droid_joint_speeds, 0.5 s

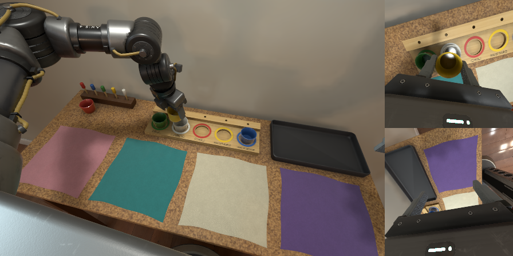R joints 134 50 -121 132 -75 23 -103, 400 -330 1093, 0 -1 -100, -100 -1 0, 110. L joints 96 34 -100 106 -72 -8 136, 559 206 963, 23 -10 -97, -42 -91 0, 56. Torso joints 756. Base. Head 16 51. Camera 124 21 1446, 61 17 -78, 27 -96 0

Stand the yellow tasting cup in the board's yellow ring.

[0.00, 0.00, 0.00, 0.00, 0.00, 0.00, 0.00, 0.00, 0.05, -0.50, -0.09, -0.26, 0.08, 0.07, 0.16, 0.52, -0.002, 0.000, 0.000, 0.000, 0.00, 0.00]
